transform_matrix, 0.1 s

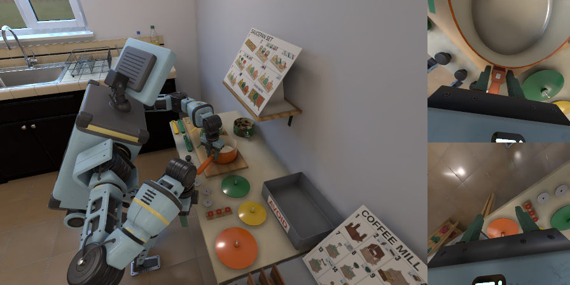R 300 -427 927, -1 0 -100, 41 91 0, 70. L 509 -76 839, 0 1 -100, 65 -76 0, 34. Base. Camera 252 -892 1602, 24 75 -62, 95 -31 -1
right matrix: -0.912 0.411 -0.005 0.300 0.411 0.912 -0.003 -0.427 0.003 -0.005 -1.000 0.927; gripper: 0.070
left matrix: 0.762 0.647 -0.001 0.509 0.647 -0.762 0.006 -0.076 0.003 -0.005 -1.000 0.839; gripper: 0.034
base: 0.000 0.000 0.000

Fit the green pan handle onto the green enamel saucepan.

right matrix: -0.912 0.411 -0.004 0.299 0.411 0.912 -0.003 -0.427 0.003 -0.005 -1.000 0.927
left matrix: 0.763 0.646 0.003 0.508 0.646 -0.763 0.006 -0.075 0.006 -0.003 -1.000 0.842
